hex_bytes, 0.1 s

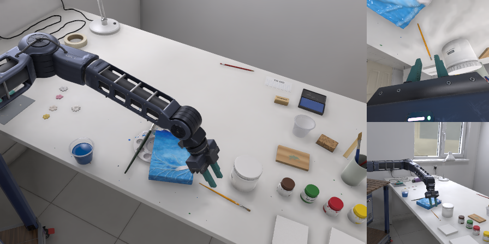R 173 816 547, 51 80 -32, 53 0 85, 32. Camera 1633, 6 71 70, 100 -9 0

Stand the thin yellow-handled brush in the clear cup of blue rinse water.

81A801894800800800B48
